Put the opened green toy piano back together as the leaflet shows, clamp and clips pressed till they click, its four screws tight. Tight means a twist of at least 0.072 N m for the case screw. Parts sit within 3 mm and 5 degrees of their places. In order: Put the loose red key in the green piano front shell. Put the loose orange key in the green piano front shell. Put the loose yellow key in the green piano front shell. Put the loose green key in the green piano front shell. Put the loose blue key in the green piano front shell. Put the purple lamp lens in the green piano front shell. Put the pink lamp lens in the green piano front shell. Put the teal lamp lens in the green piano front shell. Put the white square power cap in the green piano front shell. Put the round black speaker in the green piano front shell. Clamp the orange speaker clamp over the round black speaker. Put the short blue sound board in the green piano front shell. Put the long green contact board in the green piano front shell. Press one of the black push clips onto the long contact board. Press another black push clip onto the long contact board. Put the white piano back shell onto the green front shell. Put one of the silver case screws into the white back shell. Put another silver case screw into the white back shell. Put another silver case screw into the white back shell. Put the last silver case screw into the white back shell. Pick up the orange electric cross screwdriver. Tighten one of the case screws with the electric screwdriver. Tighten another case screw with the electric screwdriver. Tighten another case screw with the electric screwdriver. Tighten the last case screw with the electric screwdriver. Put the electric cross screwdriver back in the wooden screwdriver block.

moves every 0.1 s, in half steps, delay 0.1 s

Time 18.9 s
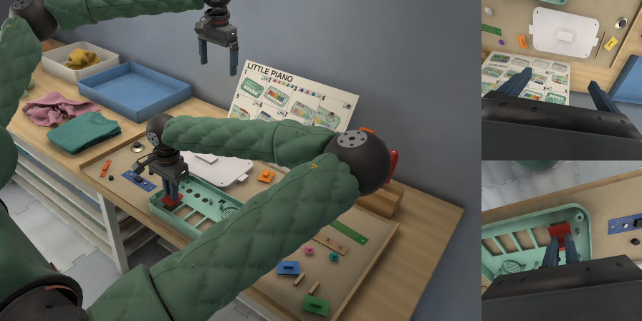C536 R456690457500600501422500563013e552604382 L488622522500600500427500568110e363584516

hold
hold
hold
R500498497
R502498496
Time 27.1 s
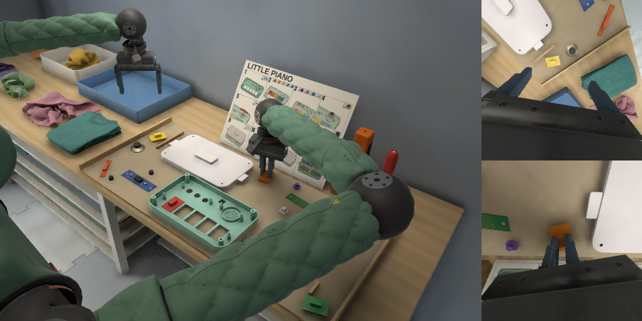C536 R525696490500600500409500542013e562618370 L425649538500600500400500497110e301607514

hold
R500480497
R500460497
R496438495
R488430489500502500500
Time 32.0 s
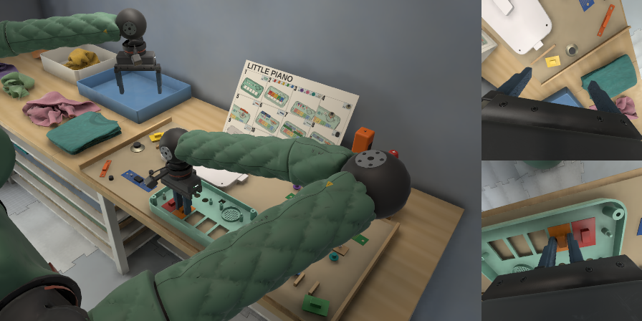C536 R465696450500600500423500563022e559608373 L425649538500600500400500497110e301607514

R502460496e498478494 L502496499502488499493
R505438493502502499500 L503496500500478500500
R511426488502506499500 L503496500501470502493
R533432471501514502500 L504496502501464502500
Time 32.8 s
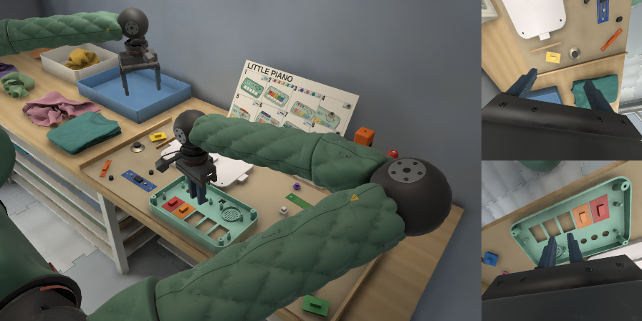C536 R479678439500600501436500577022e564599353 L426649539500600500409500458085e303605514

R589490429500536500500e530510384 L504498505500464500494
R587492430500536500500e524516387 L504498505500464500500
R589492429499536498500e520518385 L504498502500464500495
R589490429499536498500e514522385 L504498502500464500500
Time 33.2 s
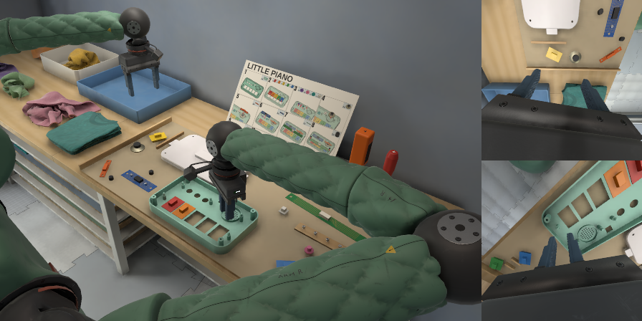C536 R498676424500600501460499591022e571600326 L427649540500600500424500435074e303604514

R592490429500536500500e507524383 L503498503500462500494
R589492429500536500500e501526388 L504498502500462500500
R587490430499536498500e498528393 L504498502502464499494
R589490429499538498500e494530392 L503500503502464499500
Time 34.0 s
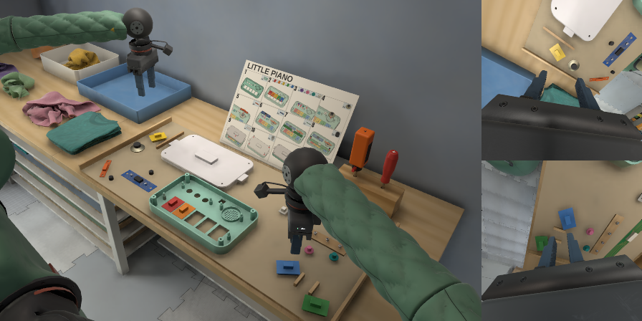C536 R537673394500600500514500599022e570611275 L429650542500600500470500405051e305603514

R571492444499528498500e483526441 L503502503500462500494
R551492458499522498500 L503502503500464500500
R533494474500514500500 L503502503500464500494
R515496487500506500500 L504506505500464500500
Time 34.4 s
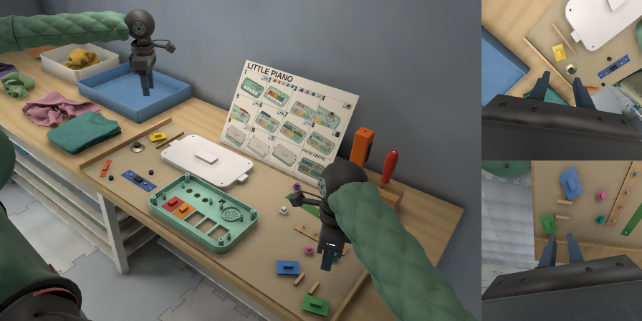C536 R551672383500600500532500595022e566617259 L430651543500600500497500400039e306602515

L504506505500464500494e517492504
L501508504500462500500
L500508503502464499496
L501514502502466499500
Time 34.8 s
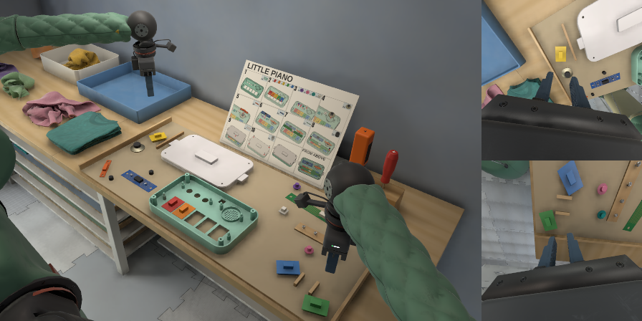C536 R552672382500600500534500594022e565618257 L431653544500600500525500403029e308601515

L501518502500470500500
L501534502500480500500
L500548500500490500500e512512508
L500558500500496500500e512512508
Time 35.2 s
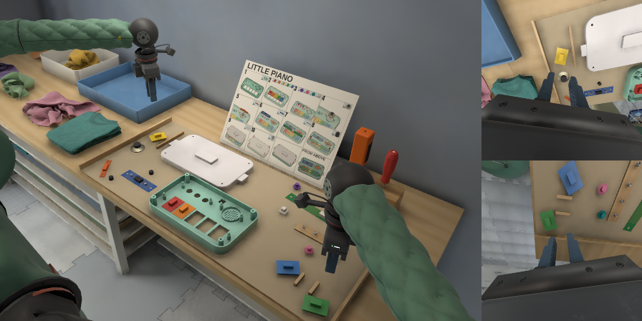C536 R552672382500600500534500594022e565618257 L431659545500600500543500410029e308603515

L497562500e512514508
L499564498
L499560498
L499560498
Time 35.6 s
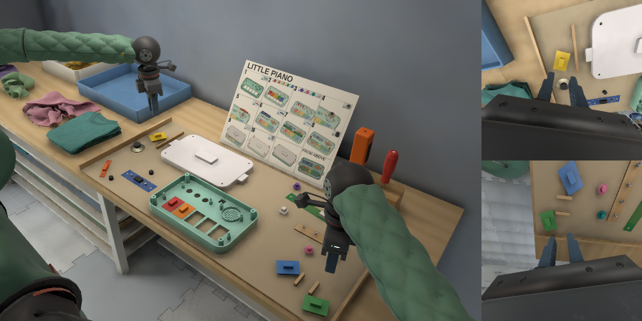C536 R552672382500600500534500594022e565619257 L431673545500600500544500410029e308606516

L499558498
L499548498
L499532498e514506507
L499514498
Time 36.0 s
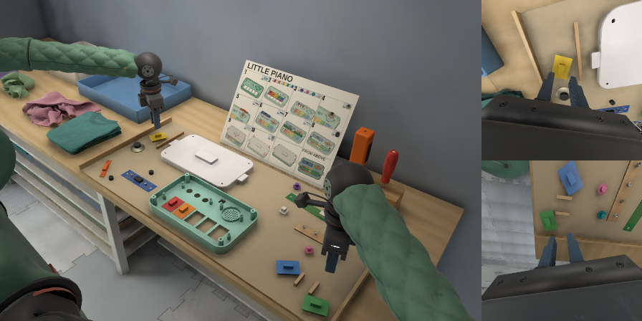C536 R552672382500600500534500594022e565619257 L431685545500600500544500410029e309611518

hold
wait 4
R497498500 L497498500
hold
hold
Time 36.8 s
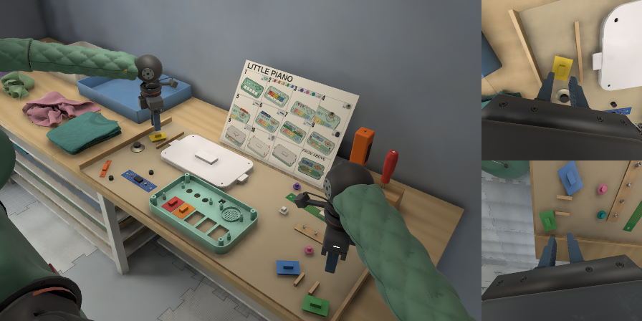C536 R552672383500600500534500594022e565618257 L431687545500600500544500410029e309611518

R499496498
hold
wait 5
L499510498
L500524500
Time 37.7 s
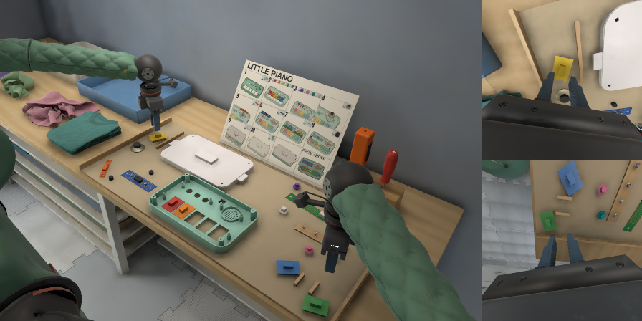C536 R552672383500600500534500594022e565618257 L431687545500600500544500410029e309611518

L500534500
L500534500
L500528500
L500516500
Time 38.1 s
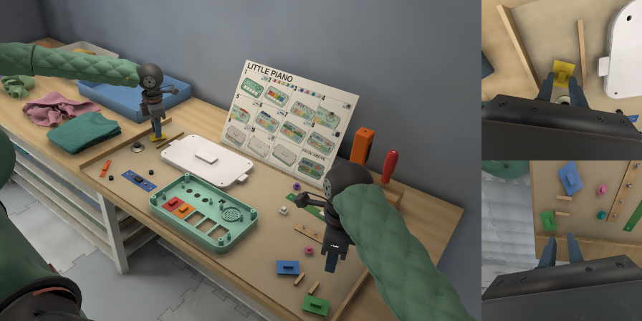C536 R552672383500600500534500594022e565618257 L432694546500600500544500410029e310613519

L499508498
hold
hold
L499498498500500500471
hold
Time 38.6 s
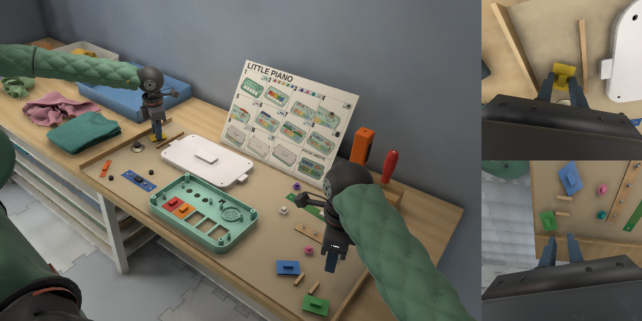C536 R552672383500600500534500594022e565618257 L432696546500600500544500410029e311614519

hold
hold
hold
hold
L497480500e508490501
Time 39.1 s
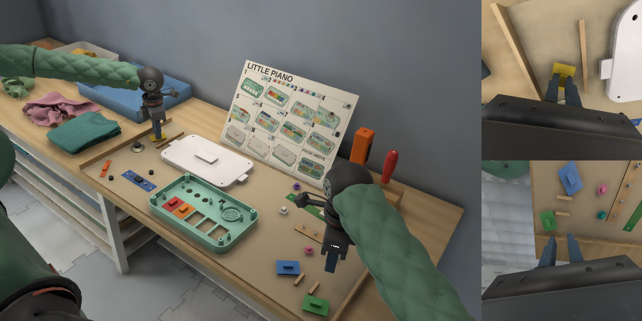C536 R552672383500600500534500594022e565618257 L432696546500600500544500410013e311614519

L499460498e507484499
L502436493e506480498
L504426483500498500500e506478498
L514436459500496500500e516476500
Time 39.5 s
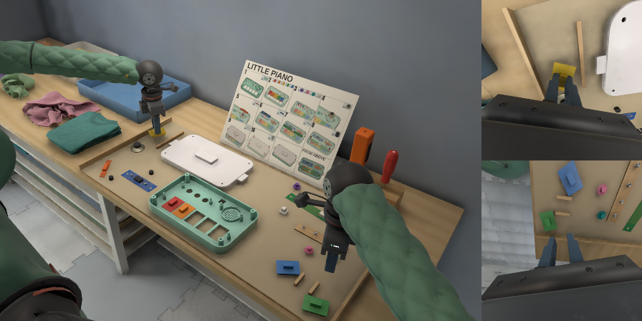C536 R552672383500600500534500594022e565618257 L432689545500600500544500410013e310611518

L526454432500492500500e527478503
L536476410500490500500e536476505
L540490399500488500500e543476507
L542496395500486500500e550478509
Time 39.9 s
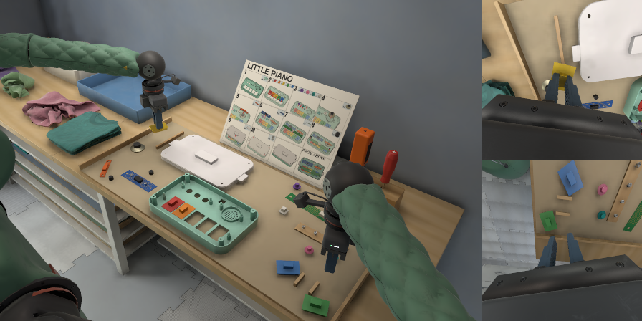C536 R552672382500600500534500594022e565618257 L437679532500600500548500412013e312606518

L540498397499486498500e553480510
L540498397499488498500e560478509
L540498397500488500500e566476509
L542498395500488500500e573476508
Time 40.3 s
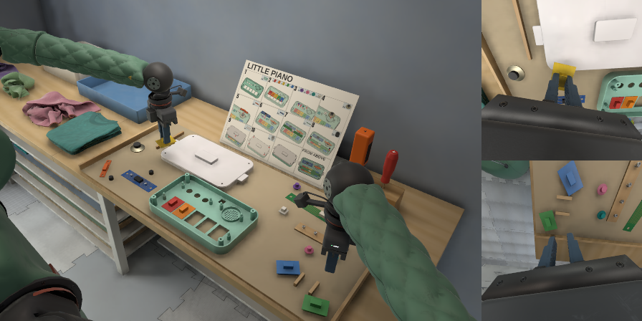C536 R552672383500600500534500594022e565618257 L446679510500600501557500418013e322601519

L542498395497488500500e576474506
L539498395497488500500e582474503
L540496397499488498500e585474501
L542496395500488500500e594472498
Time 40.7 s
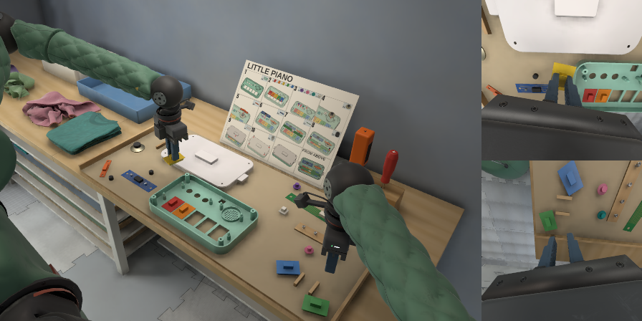C536 R552672382500600500534500594022e565618257 L455679488500600500564500423013e337594520

L540498397500488500500e594472496
L539498395499486498500e596474491
L539498395499486498500e602476486
L538502401500488500500e605480484
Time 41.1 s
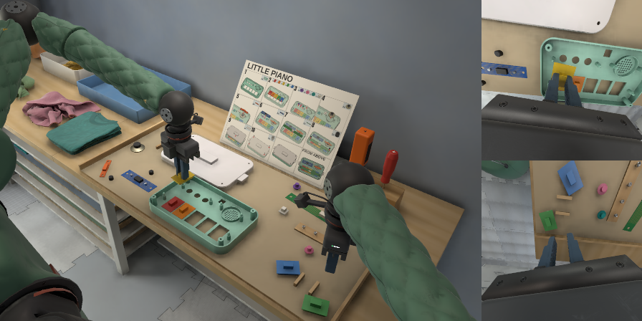C536 R552672382500600500534500594022e565618257 L465679465500600501571500430013e356587518

L535508406500490500500e602482481
L526530430499492498500
L515548456499494498500
L506548479
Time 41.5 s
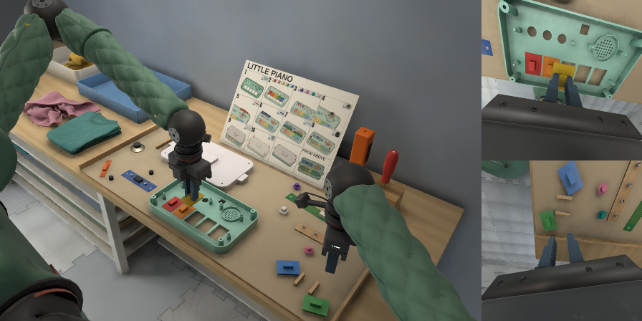C536 R552672382500600500534500594022e565618257 L473682446500600501577501436013e376583514

L499532496
L497516500
hold
hold
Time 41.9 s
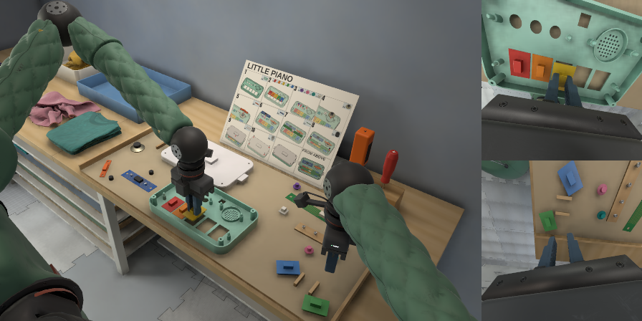C536 R552672383500600500534500594022e565618257 L473691443500600500577500437013e382587515

hold
hold
hold
hold
L496498501
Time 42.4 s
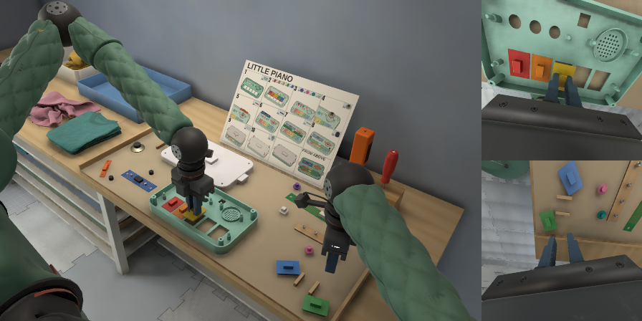C536 R552672382500600500534500594022e565618257 L474691443500600500577500437013e382587515

hold
hold
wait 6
L497504500
L497510500
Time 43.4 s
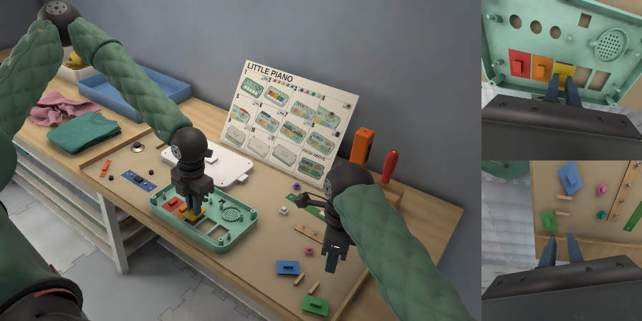C536 R552672382500600500534500594022e565618257 L473691443500600500577500437013e381587515

L499514498
L499514498
L497514500
L497510500
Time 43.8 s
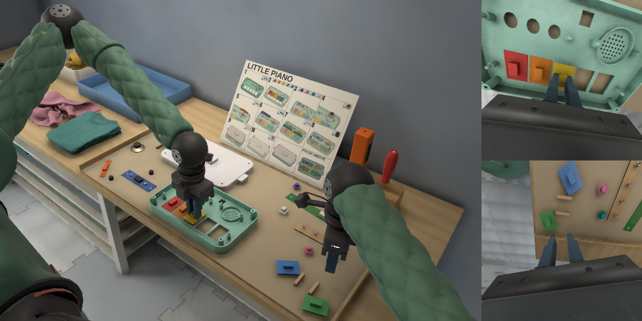C536 R552672382500600500534500594022e565618257 L473694443500600500577500437013e383589515

L497506500
hold
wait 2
L497498500500500500510
L497498500500500500509e507500499
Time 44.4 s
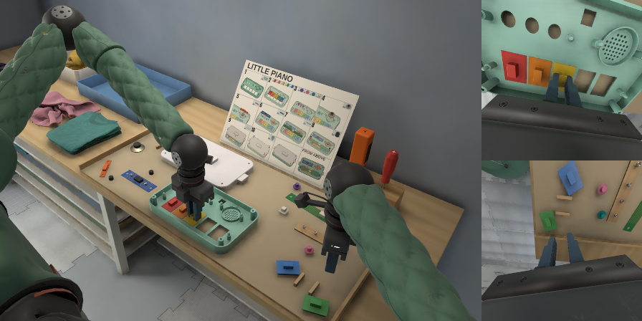C536 R552672382500600500534500594022e565618257 L473696443500600500577500437013e383590515

hold
hold
hold
hold
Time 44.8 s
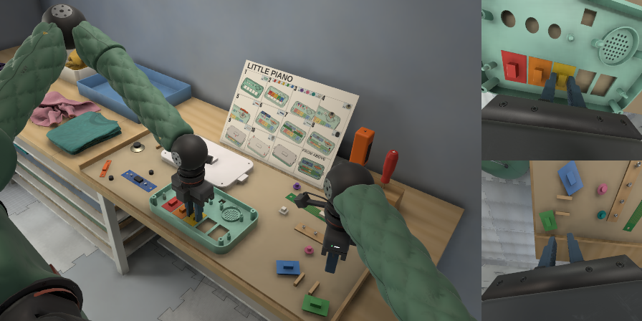C536 R552672382500600500534500594022e565618257 L473696443500600500577500437022e384589515

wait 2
R488498489500500500503 L498480501
R478502477500500500506 L498462501
R471516467 L494442502
R470534465 L489432509500504500500
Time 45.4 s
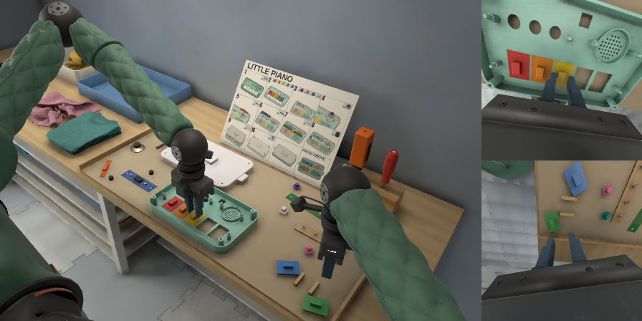C536 R549673379500600500534500594028e564619255 L473690443500600500577500437022e382587515

R479550476 L478436532500514500500e447486503
R488556489 L460448558500524500500e418500512
R496544498 L448468577500532500500e402520521
R496528501 L441484588500536500500e398534522
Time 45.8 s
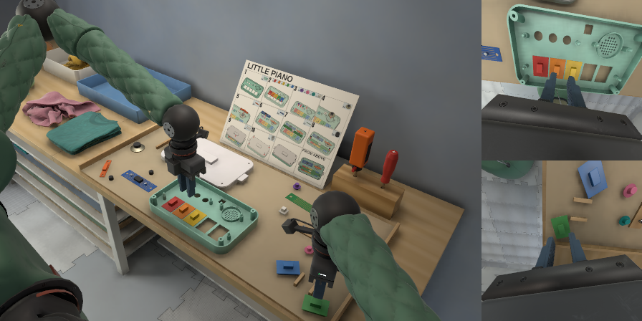C536 R546684375500600500534500594028e563624251 L467678452500600500569500427022e368584516

R497512500 L440492589500536500500e399538518
L438492590500538500500e400540513
L438490590500538500500e400540507
L438490588500536500500e405540503
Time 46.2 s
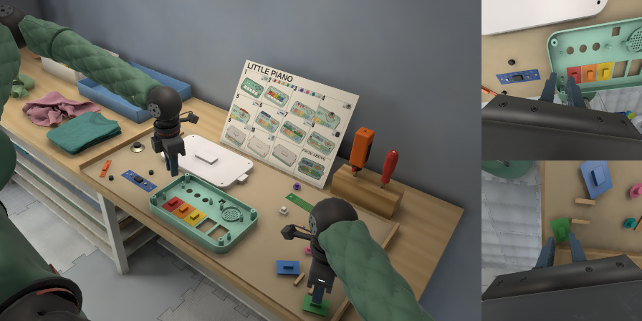C536 R546687375500600500534500594028e563625250 L455677472500600500546500411022e344591519

L438490591501536502500e412540499
L440490589501538502500e417536495
L438492591500538500500e418538491
L440492589500536500500e426538490
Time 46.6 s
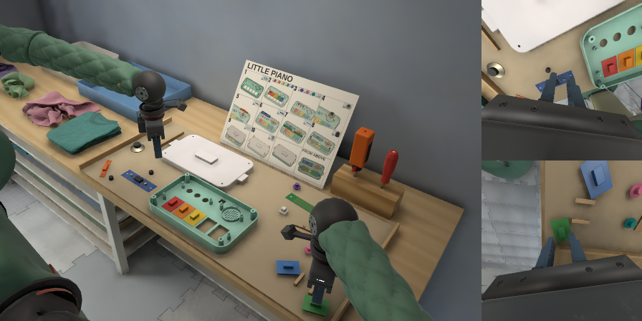C536 R546687375500600500534500594028e563625250 L442675491500600499519500402022e322599519

L440490589502536499500e430534486
L440490589503538500500
L440490589501538502500
L440492589500538500500
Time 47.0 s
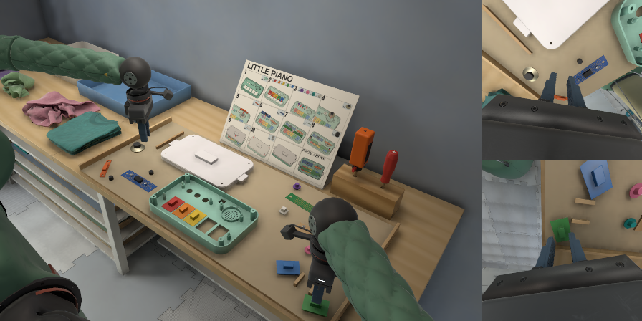C536 R546687375500600500534500594028e563625250 L429673511500600500492500400022e305607515

L446492581500534500500e457526487
L451492572501530502500e470516489
L467492550501522502500e482510494
L478494532502514499500e492506497
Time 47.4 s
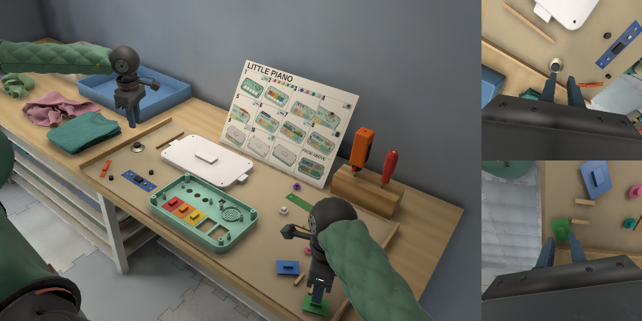C536 R546687375500600500534500594028e563625250 L418672527500600499469499405022e293614512

L489496515e500502500
hold
L499496498501500502500
hold
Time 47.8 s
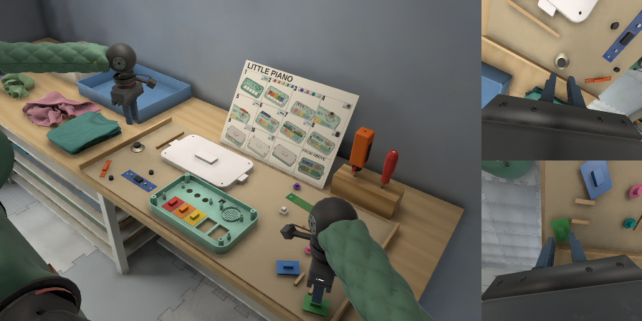C536 R546687375500600500534500594028e563625250 L416672531500600500465500406022e291615511

hold
R499498498
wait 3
R499510498
R499524498
R499532498
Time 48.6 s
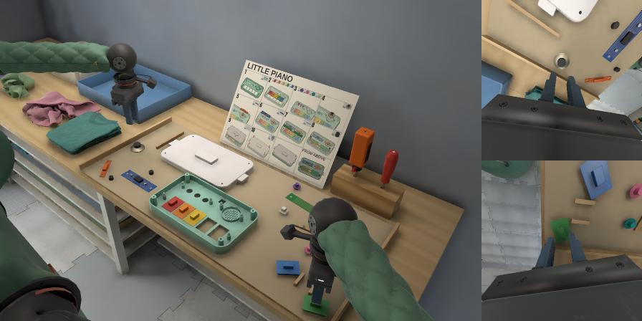C536 R546688375500600500534500594028e563626250 L416672531500600500465500406022e291615511

R499532498
R499526498
R499518498e505496515
R499508498
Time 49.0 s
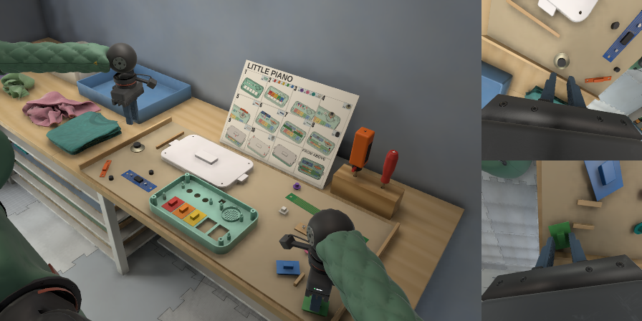C536 R546695375500600500534500594028e563627251 L416672531500600500465500406022e291615511

L499498498
R499498498
R499498498502498499472
hold
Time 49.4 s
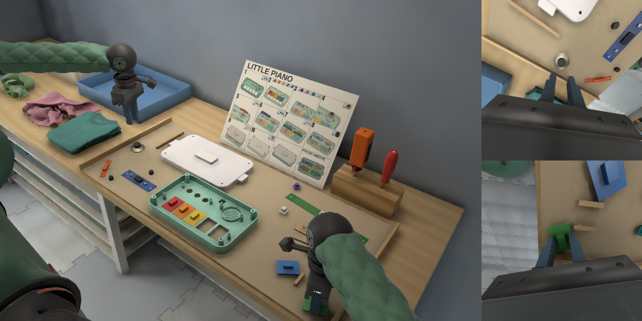C536 R546696375500600500534500594028e563627251 L416672531500600500465500406022e291615511

R499498498500500500500
hold
hold
hold
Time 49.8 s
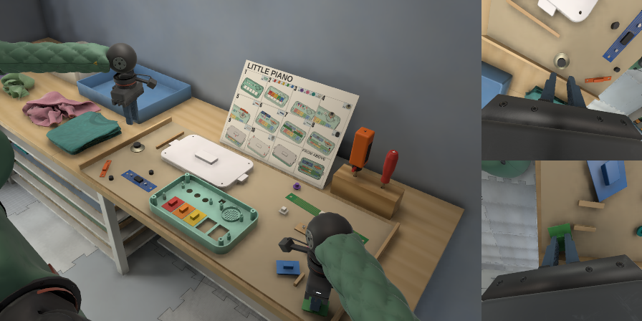C536 R546696375500600500533500594013e563627251 L416672531500600500465500406022e291615511

R499480498
R499460498
R494438502500498500500
R488428510500494500500
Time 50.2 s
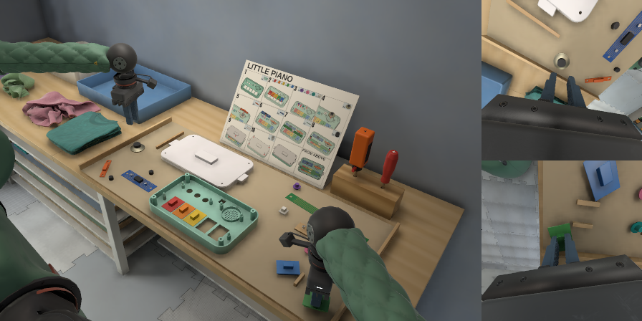C536 R545691375500600500533500594013e563626250 L416672531500600500465500406022e291615511

R468438527499484498500e516462547
R448456547499472498500e526452573 L499498498
R436476561500464500500e530456590
R431490564501462502500e528460600
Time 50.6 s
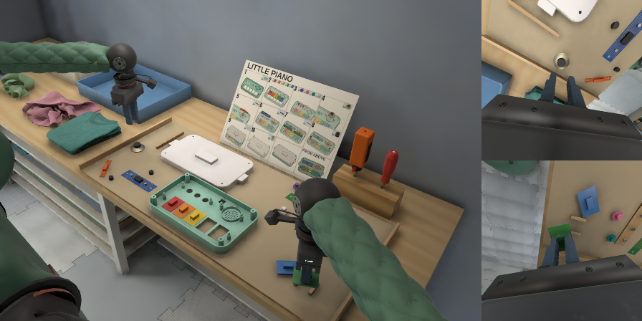C536 R536679385501600500514500599013e567617263 L416672531500600500465500406022e291615511

R429498564501462502500
R426498564500462500500
R426498567500462500500
R427498566501460502500e514468614
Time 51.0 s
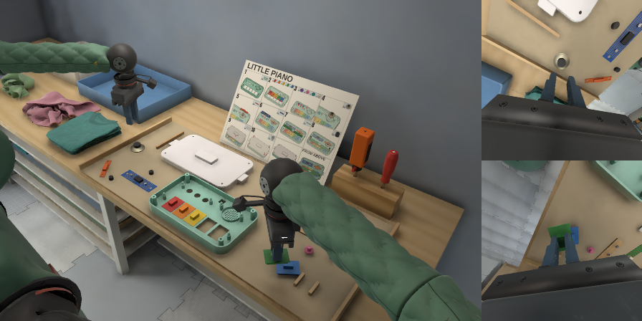C536 R522679397501600500490500599013e571611279 L416672531500600500465500406022e291615511

R427498566501460502500
R429496564500462500500
R427498566500462500500
R429498564501462502500e496484615
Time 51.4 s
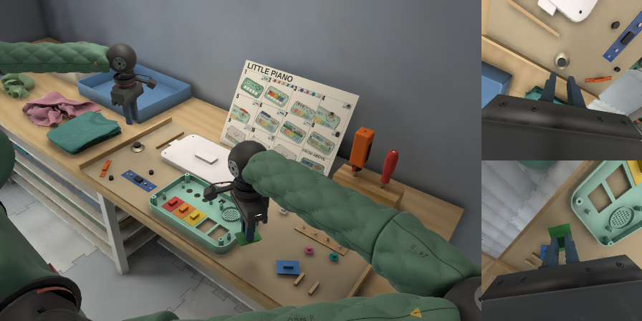C536 R507679412501600499461501592013e573605304 L416672531500600500465500406022e291615511

R430498563501462502500e490482611
R430498563501460502500e484492617
R430500566501460502500e483498615
R435508559503464500500e480502605
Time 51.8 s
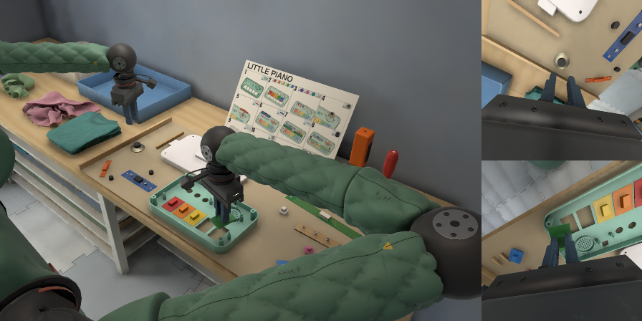C536 R491679427500600500436500577013e571601329 L416672531500600500465500406022e291615511

R449528544502474499500
R467546529500482500500
R485546513501490502500
R496536501
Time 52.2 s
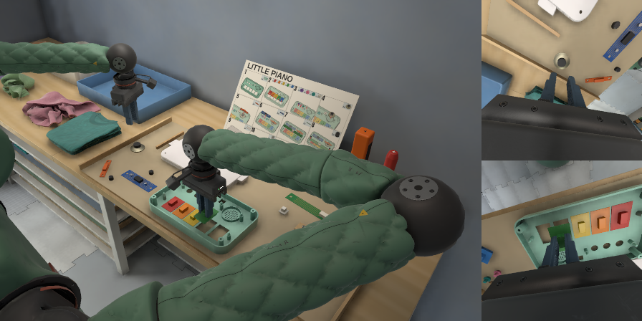C536 R481687436500600500423500564013e568602347 L416672531500600500465500406022e291615511

R500516497
hold
hold
hold
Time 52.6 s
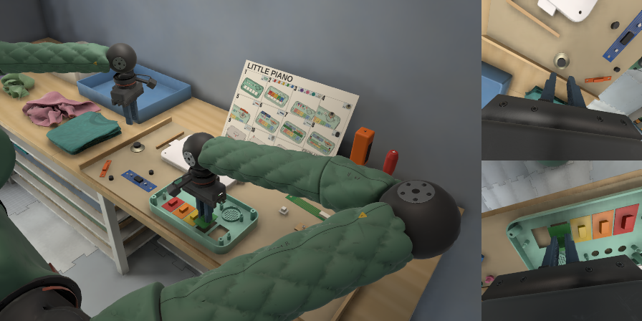C536 R481690436500600500423500563013e568606349 L416672531500600500465500406022e291615511

hold
hold
R502498496
hold
R502498496
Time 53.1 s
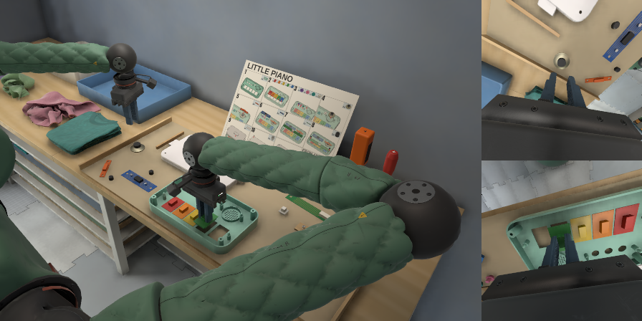C536 R481690436500600500423500563013e568606349 L416672531500600500465500406022e291615511

hold
hold
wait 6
R500504497
R502512499
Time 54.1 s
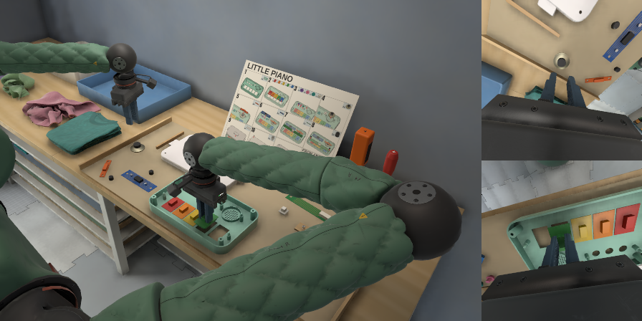C536 R482690436500600500423500563013e568606349 L416672531500600500465500406022e291615511

R500516500
R499516498
R500514497
R500512497
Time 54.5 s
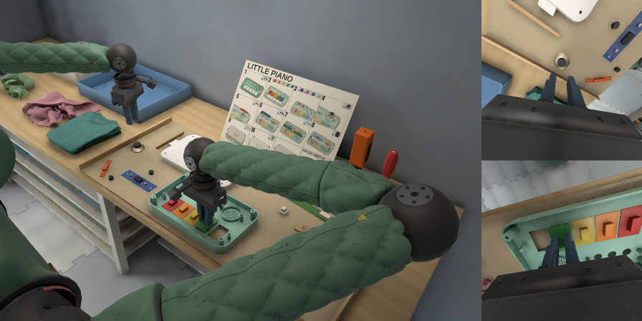C536 R482694436500600500423500564013e568608350 L416672531500600500465500406022e291615511

R500506497
hold
hold
R500498497500500500510
R500498497500500500509
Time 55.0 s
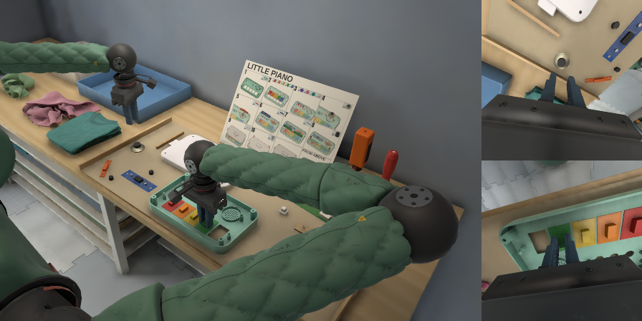C536 R482696436500600500423500564013e569609350 L416672531500600500465500406022e291615511

hold
hold
hold
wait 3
R499482498e497488503
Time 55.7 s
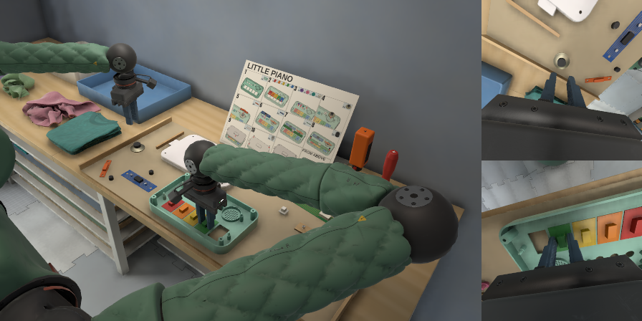C536 R482696436500600500423500564022e569609350 L416672531500600500465500406022e291615511

R500466497
R506446492500504500500
R518436484500510500500
R537442473500520500500
